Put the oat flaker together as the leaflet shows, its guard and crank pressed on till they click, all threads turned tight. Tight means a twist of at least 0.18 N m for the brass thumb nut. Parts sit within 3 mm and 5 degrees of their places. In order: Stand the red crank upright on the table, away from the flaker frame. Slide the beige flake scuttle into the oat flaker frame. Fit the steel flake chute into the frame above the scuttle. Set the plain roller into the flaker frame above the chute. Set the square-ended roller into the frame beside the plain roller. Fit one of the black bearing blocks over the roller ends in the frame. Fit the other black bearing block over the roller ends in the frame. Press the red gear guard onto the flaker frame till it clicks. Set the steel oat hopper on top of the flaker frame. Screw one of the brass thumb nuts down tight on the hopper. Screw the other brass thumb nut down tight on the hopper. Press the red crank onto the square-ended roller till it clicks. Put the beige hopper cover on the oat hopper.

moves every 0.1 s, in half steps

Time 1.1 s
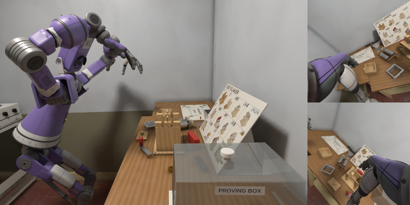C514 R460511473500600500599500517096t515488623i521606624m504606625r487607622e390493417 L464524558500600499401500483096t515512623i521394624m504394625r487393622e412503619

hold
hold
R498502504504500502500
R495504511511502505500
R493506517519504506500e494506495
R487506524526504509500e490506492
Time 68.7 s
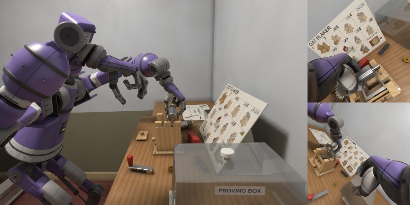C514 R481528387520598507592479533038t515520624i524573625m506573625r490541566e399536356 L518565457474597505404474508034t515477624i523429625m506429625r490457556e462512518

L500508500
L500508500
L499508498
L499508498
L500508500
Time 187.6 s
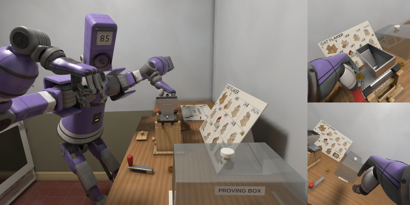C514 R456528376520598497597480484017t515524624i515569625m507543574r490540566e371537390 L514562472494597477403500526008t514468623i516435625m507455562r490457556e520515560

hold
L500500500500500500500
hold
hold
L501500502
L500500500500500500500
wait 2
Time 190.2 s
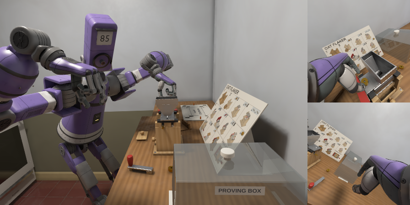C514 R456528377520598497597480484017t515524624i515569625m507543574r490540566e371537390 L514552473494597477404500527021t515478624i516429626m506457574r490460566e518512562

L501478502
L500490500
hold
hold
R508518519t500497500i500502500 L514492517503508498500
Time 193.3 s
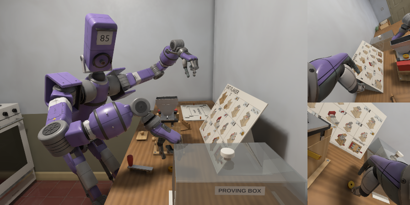C514 R511593407500600500597500475026t515519624i515575625m507543574r490540566e416562394 L552528517510598483450520584021t515478624i516429626m506457574r490460566e504528597

R500544500
R500540500
R500534500 L500498500
R500522500
R500512500
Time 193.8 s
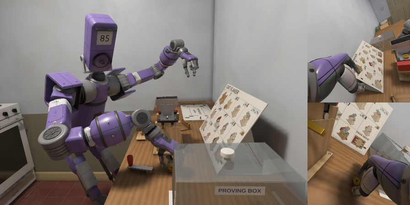C514 R511602407500600499597500475026t515519624i515575625m507543574r490540566e415565395 L552528517510598483450520584021t515478624i516429626m506457574r490460566e504528597

hold
R500500500
hold
Rt500503500i500497500
Rt500506500i500495500
Ri500495500
Rt500504500i500495500
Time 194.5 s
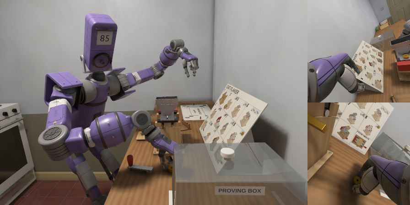C514 R511603407500600499597500475018t515524624i515570626m507543574r490540566e415565395 L552528517510598483450520584021t515478624i516429626m506457574r490460566e504528597

Rt500503500i500495500
Rt500503500i500495500
Rt500503500i500495500
Rt499504500i500494500
Rt500501500i500499500
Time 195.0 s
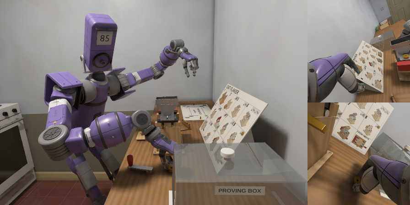C514 R511603407500600499597500475012t515527625i515564626m507543574r490540566e415565395 L552528517510598483450520584021t515478624i516429626m506457574r490460566e504528597

Rt500505499i500494498m500500499
Rt501510497i501489496m500500497r500500497
Rt501514496i502486495
Rt501514496i502487496m500500497r500500497
Rt501515496i502487496m500500497r500500497
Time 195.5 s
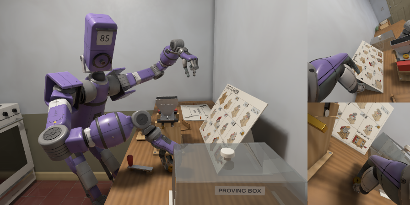C514 R511603407500600499597500475010t515528624i515563625m507544571r490540562e415565395 L552528517510598483450520584021t515478624i516429626m506457574r490460566e504528597

R500498500m500500497
R500490500m500500497r500500497
R500480500
R500468500m500500497r500501497
R500462500
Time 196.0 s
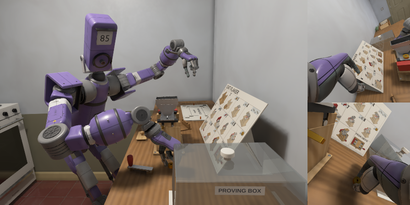C514 R511598407500600499597500475010t515528624i515563625m507544566r490541558e415564395 L552528517510598483450520584021t515478624i516429626m506457574r490460566e504528597

R500460500m500500497r500501498
R500466500
R500482500
Rm500501498r500501499
R500500500
hold
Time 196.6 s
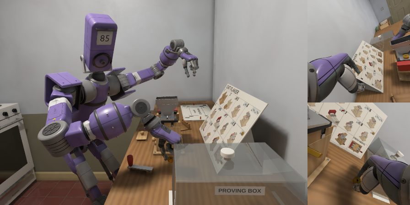C514 R511592407500600499597500475011t515528624i515563625m507545562r490542556e416561394 L552528517510598483450520584021t515478624i516429626m506457574r490460566e504528597

R500496503
R501476512
R499454523500498500500
R498430536e520466498
R499414544500498500500e526458499
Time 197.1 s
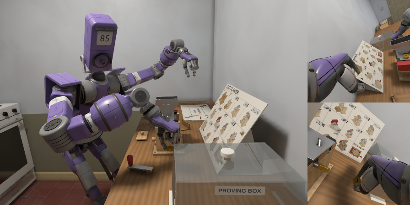C514 R511581412500600499597499476011t515528624i515563625m507545562r490542556e419557394 L552528517510598483450520584021t515478624i516429626m506457574r490460566e504528597

R501404550500498500500e534454503
R502400555500496500500e540452509
R502402559500494500500e544450513
R506410564499490498500e543452516
R512428572498484497500
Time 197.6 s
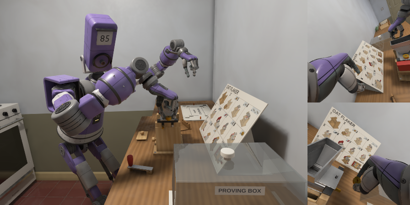C514 R512556428502600498598498482011t515528624i515563625m507545562r490542556e430544396 L552528517510598483450520584021t515478624i516429626m506457574r490460566e504528597

R516450579499482496500
R503478571500484497500 L500500500
R488504552499490498500
R485524528
R494530509
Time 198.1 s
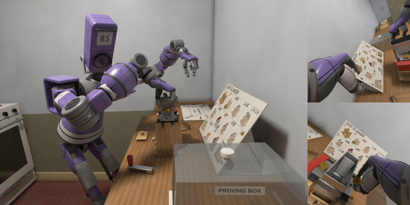C514 R511555442504600497600496492011t515528624i515563625m507545562r490542556e436542400 L552528517510598483450520584021t515478624i516429626m506457574r490460566e504529596

R500522500
hold
hold
hold
R499504498
R500508500
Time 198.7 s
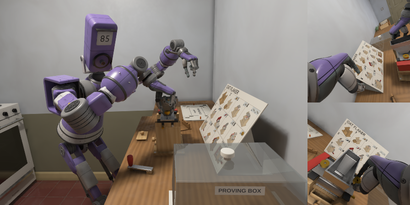C514 R511557442504600498600496492011t515528624i515563625m507545562r490542556e435544400 L552528517510598483450520584021t515478624i516429626m506457574r490460566e504529597

R500510500
R500510500
R500510500
R500510500
R500510500
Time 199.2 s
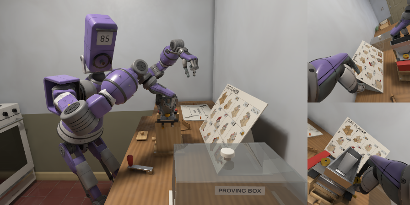C514 R511560442504600498600496492011t515528624i515563625m507545562r490542556e435546400 L552528517510598483450520584021t515478624i516429626m506457574r490460566e504529597

R500510500
R500508500
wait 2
Rt501511497i501490497r500501500
Rt500504499i500497499r500501500
Rt500499500i500501500r500499500
Rt500498500i500501500r500499500
Rt500498500i500501500
Rt500498500i500502500
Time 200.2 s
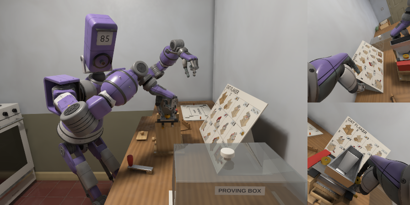C514 R511561442504600498600496492014t515526624i515566625m507545562r490542556e434547400 L552528517510598483450520584021t515478624i516429626m506457574r490460566e504529597

Rt500495500i500506500m500500502r500500502
Rt500489500i500511500m500499506r500499505
Rt500491500i500510500m500498507r500498506
Rm499499507r500498506
Rm499500506r500499505
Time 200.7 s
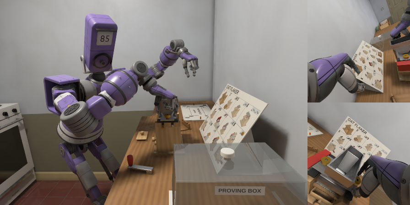C514 R511561442504600498600496492029t515516624i515578625m506543571r490540563e434547400 L552528517510598483450520584021t515478624i516429626m506457574r490460566e504529597

Ri500501500
R500500500502504499500
R499500498516516499500
R499502496530530498500r500500501
R498502494535536498500
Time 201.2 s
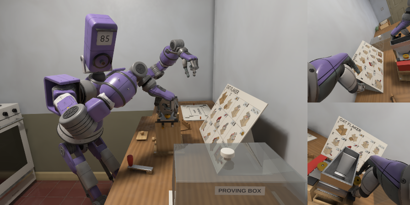C514 R511561442506599511597497477031t515515624i515578625m506543574r490540566e433549399 L552528517510598483450520584021t515478624i516429626m506457574r490460566e504529597

R500502493530534498500
R515502490519520499500
R530500491507508500500e509496506
R534500503
R534500513
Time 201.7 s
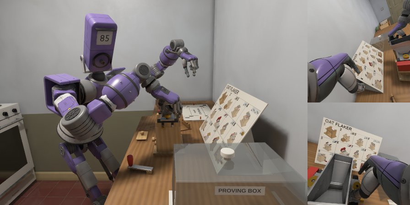C514 R516561441508597522593500464037t514509624i515578625m506543574r490540566e434551400 L552528517510598483450520584021t515478624i516429626m506457574r490460566e504528597

R537502508
R537500494t501509500
R526500474t499511500
R511500463t496511500
R492502461t494507500
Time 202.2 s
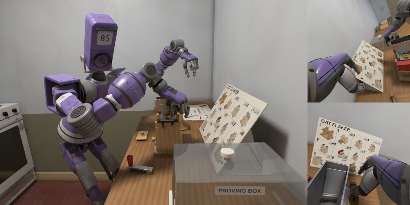C514 R523561437509597522593500463026t518520624i515578625m506543574r490540566e438550403 L552528517510598483450520584021t515478624i516429626m506457574r490460566e504528597

R475502471t493502500
R466502490t497499500
R466500507t500496500
R476500524t502494500
R490500534t503493500
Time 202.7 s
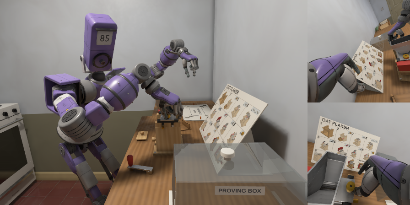C514 R515562437509597522593500464027t509519623i515578625m506543574r490540566e432552399 L552528516510598483450520584021t515478624i516429626m506457574r490460566e504528597

R508502539t506492501
R526500533t509496501
R536500516t510502501
R538500495t508507500
R529500475t503510500
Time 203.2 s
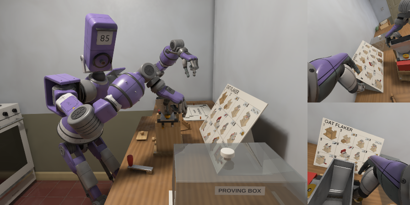C514 R522562441508597522593500464036t521510624i515578625m506543574r490540566e438551403 L552528517510598483450520584021t515478624i516429626m506457574r490460566e504528597

R514500464t499509500e491492491
R494500463t495507500
R477502470t492503500
R466502487t490499500
R465504505t491494500
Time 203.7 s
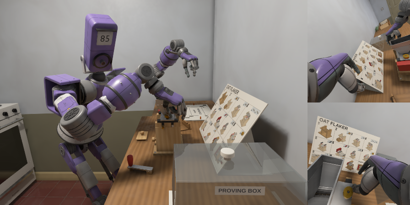C514 R518562435509597522593500463020t515525623i515578625m506543574r490540566e434551400 L552528516510598483450520584021t515478624i516429626m506457574r490460566e504529597

R473502524500498500500t494490501
R486502536t498488501
R508502539t502489501
R523502533t508492501
R535500515t511499501
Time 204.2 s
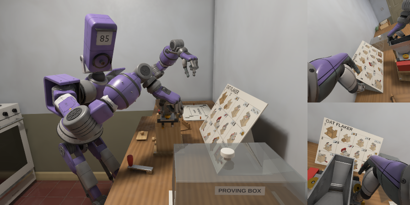C514 R518562442509597522594500465041t509505624i515578625m506543574r490540566e436551401 L552528517510598483450520584021t515478624i516429626m506457574r490460566e504529597

R538500495t511506501
R530500477t507511501
R515500462t501513500
R495500462t495513500
R477502467t492508500
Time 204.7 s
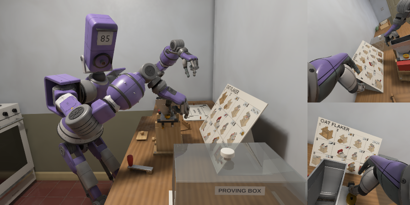C514 R522562436509597522593500464025t524521624i515578625m506543574r490540566e437551402 L552528517510598483450520584021t515478624i516429626m506457574r490460566e504529597

R465504485t490502500
R465504505t490496500
R474502526t492491500
R486502536t497488501
R506502537t502487501e517492510
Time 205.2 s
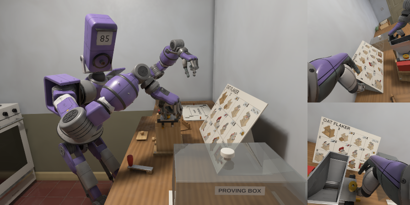C514 R515562439509597522593500464028t504518623i515578625m506543574r490540566e433552399 L552528516510598483450520584021t515478624i516429626m506457574r490460566e504529596

R523502533t508489502
R537500518t512496502
R539502500t513505501
R527500493t509512501
Rt503514500
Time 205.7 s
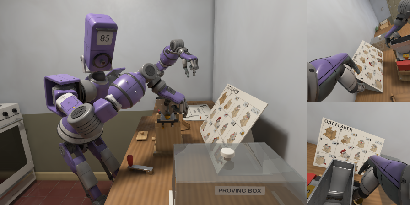C514 R522562442509597522593500464036t521509625i515578625m506543574r490540566e438550403 L552528517510598483450520584021t515478624i516429626m506457574r490460566e504528597

Rt499512500
Rt497508499
R502500496t496505499
R503500483t495503500
R503500469t496500500
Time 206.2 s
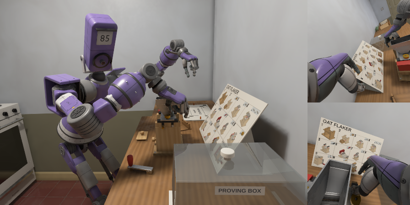C514 R523562439509597522593500464025t518521624i515578625m506543574r490540566e438550403 L552528517510598483450520584021t515478624i516429626m506457574r490460566e504528597

R491502467t495498500
R477502474t497497500
R468500493t499496500
R466500507t500495501
R476500524t501494501
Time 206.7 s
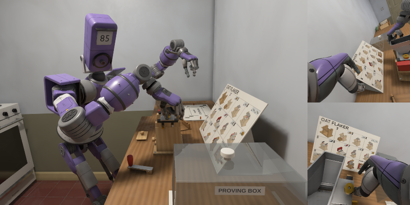C514 R516562436509597522593500464027t512519624i515578625m506543574r490540566e432551399 L552528516510598483450520584021t515478624i516429626m506457574r490460566e504528597

R490500534t503494501
R509500538500502500500t505494501
R525500532500502500500t508498501
R535500515t509503500
R538500495t507508500
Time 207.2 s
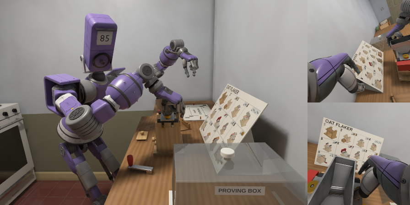C514 R520562442509597522593500464038t518508625i515578625m506543574r490540566e437551402 L552528517510598483450520584021t515478624i516429626m506457574r490460566e504528597

R526500484t503510500
R513500484t499510500
R504500485t496508499
R503502483t494506499
R503502483t492503499
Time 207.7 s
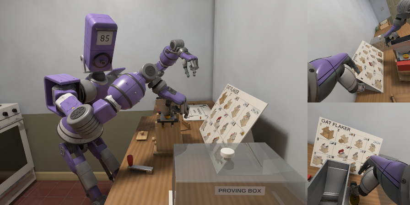C514 R523562438509597522593500463026t519520624i515578625m506543574r490540566e438551403 L552528517510598483450520584021t515478624i516429626m506457574r490460566e504528597

R500502483t492500500
R490500482t494497500
R477500482t498496500
R468500493t500495501e473500482
R466500507
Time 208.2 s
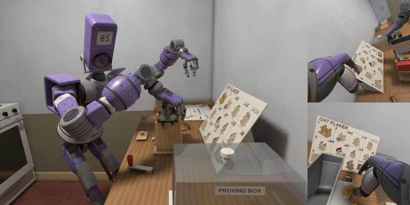C514 R518562435509597522593499463027t512518624i515578625m506543574r490540566e433551400 L552528516510598483450520584021t515478624i516429626m506457574r490460566e504528597

R476500524t502495501
R491500536t503494500
R509500538t506495500
R523500530500502500500t508498501
R526500516t509504501
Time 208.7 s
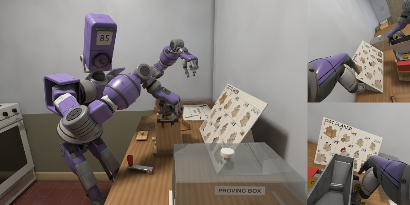C514 R518562442509597522593500463039t515507624i515578625m506543574r490540566e435551401 L552528517510598483450520584021t515478624i516429626m506457574r490460566e504528597

R521500502t507508500
R515500494t503508500
R513500494t499508500
R513500494t497507500
R513500491t495506499
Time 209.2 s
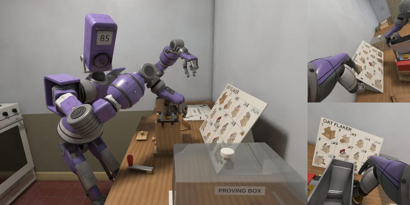C514 R522562441509597522593500463029t521517625i515578625m506543574r490540566e438551403 L552528517510598483450520584021t515478624i516429626m506457574r490460566e504528597

R511502480t494504499
R504502471t494502499
R490500468t494499500
R476500473t494497500
R467502491500500500500t496495501
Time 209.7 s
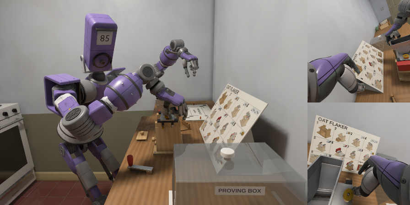C514 R519562435509597522593500462027t513519624i515578625m506543574r490540566e435551400 L552528516510598483450520584021t515478624i516429626m506457574r490460566e504528597

R467500509t499495501
R478500525t502497501
R491500533t504497500
R508500536t506496500e520492511
R523500530t509498501
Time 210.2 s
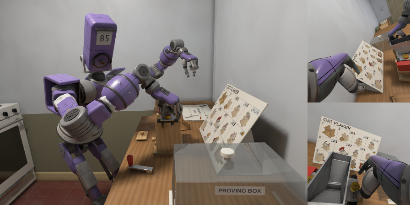C514 R516562440509597522593500463037t509508624i515578625m506543574r490540566e434551400 L552528516510598483450520584021t515478624i516429626m506457574r490460566e504528597

R527500518500502500500t511503501
R522500504t509509500
R517500496t505511500
R513500494t501509500
R511500492t498507500
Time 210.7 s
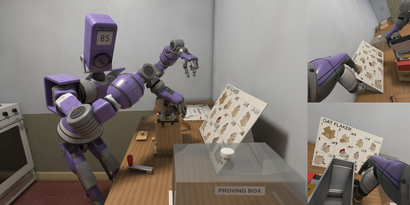C514 R521562441509597522592500462030t522516625i515578625m506543574r490540566e438550402 L552528517510598483450520584021t515478624i516429626m506457574r490460566e504528597

R511500492t496505500
R509500481t494503499
R504500471t494501499
R490500468t494499500
R477500474t495496500
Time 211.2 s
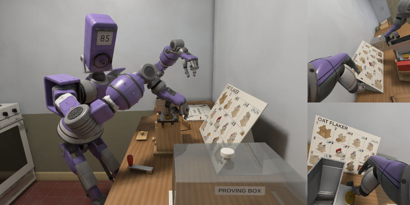C514 R521562435509597522592500462025t515520624i515578625m506543574r490540566e436550401 L552528517510598483450520584021t515478624i516429626m506457574r490460566e504528597

R468500493t497495500
R468502510t500495500
R478502525
R490500534t504494501
R509500538t506493502
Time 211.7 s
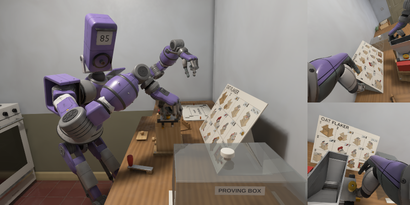C514 R515562438509597521592500462030t507516623i515578625m506543574r490540566e433552399 L552528516510598483450520584021t515478624i516429626m506457574r490460566e504528597

R523500533502502499500t510494502
R525500522502502499500t514499502
R494500492498500501500t515507501
R486500483t508511500
Rt501509499
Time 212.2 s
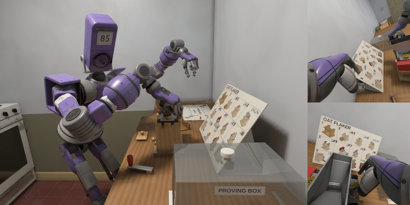C514 R516562440509597521593500462035t525511625i515578625m506543574r490540566e435552400 L552528517510598483450520584021t515478624i516429626m506457574r490460566e504528597

Rt496508499
Rt494508499
R502490496t491504500i500496500
R501474494t493521497i502480496m500500499r500501498
R499468496500480500500t496540489i505462487m500500497r500500497
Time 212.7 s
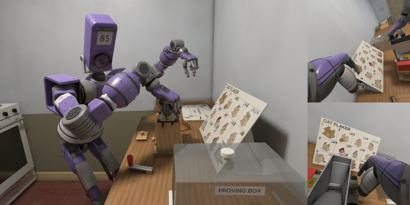C514 R516559440508597521593500463020t520518624i516564623m506543573r490540565e435550401 L552528517510598483450520584021t515478624i516429626m506457574r490460566e504528597

R493480497500440500500t500550480i507459480r500500497
R488492501503406500500t497489502i498519505m500500502r500500502
R486498505503396500500t497478505i497527508m500500502
R489498508502410499500m500500502
R492500506500442497500i499509501m500500501
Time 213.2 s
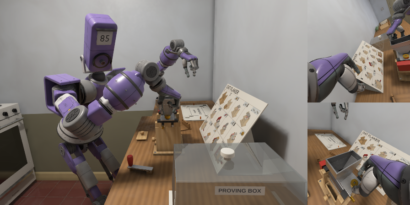C514 R512558441491597522592500538025t515519624i515575625m506543574r490540566e435551401 L552528517510598483450520584021t515478624i516429626m506457574r490460566e504528597

R497508502502470499500t500498500i500502500
R497516500500488500500
R499520498
R500520500
R500516500
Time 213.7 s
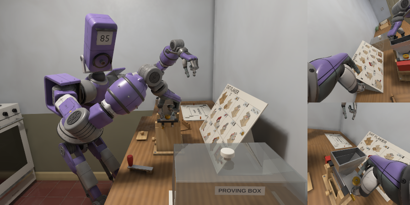C514 R512562441489597521589500546026t515518624i516575625m506543574r490540566e436553402 L552528517510598483450520584021t515478624i516429626m506457574r490460566e504528597

hold
hold
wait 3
R500500503t500505500i500496500
R498500504
Rt500505500i500496500
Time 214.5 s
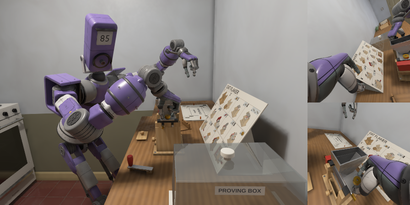C514 R511562442489597521589500546020t515523624i516572625m506543574r490540566e435554402 L552528517510598483450520584021t515478624i516429626m506457574r490460566e504528597

Rt499503500i499496500
Rt499503500i499496500
Rt500503500i500495500
Rt500503500i500495500
Rt500503500i500495500
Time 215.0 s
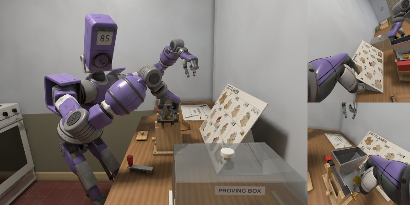C514 R511562442489597521589500546012t515527624i515566626m506543574r490540566e435554401 L552528517510598483450520584021t515478624i516429626m506457574r490460566e504528597

Rt500503500i500495500
R501500502501502502500t500501500i500499499
R500500503501514502500t502516495i503482494m500500499r500500498
R497500502500526500500t504533486i506467484m500500497r500500497
R497500502499532498500t507545476i509458475r500500497
R498500504500532500500t508543477m500500497r500500497
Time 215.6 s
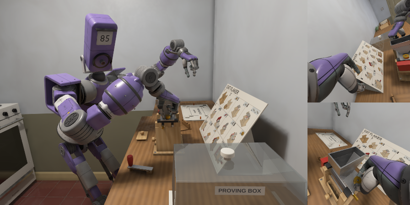C514 R511562442493597523595500531008t512530623i516563625m506543572r490540563e433555400 L552528516510598483450520584021t515478624i516429626m506457574r490460566e504528597

R500500503500534500500i509458474m500500497r500500497
R501500502500534500500m500500497r500500497
R501500502500532500500t513542477m500500497r500500497e490492492
R500500500500532500500
R502500499500520500500t516542477i509458475m500500497r500501497
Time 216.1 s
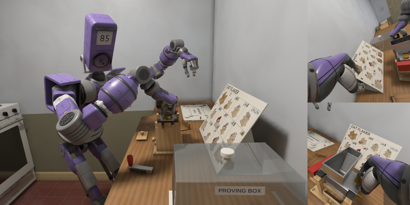C514 R511562442499597524600500502007t507531623i516563625m506544567r490541559e431554398 L552528517510598483450520584021t515478624i516429626m506457574r490460566e504528597

hold
Rt517542477m500500497
Rm500501498r500501499
hold
hold
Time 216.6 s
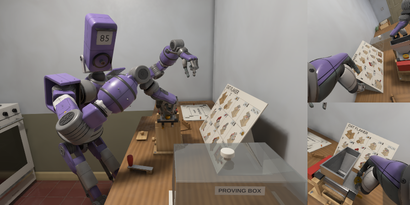C514 R511562442500597524600500499008t509531623i516563625m506544564r490542556e431554398 L552528517510598483450520584021t515478624i516429626m506457574r490460566e504528597

R501500502500512500500
R501500502500522500500t516543476m500501499r500501500
R501500502500526500500
R501500502500526500500
hold
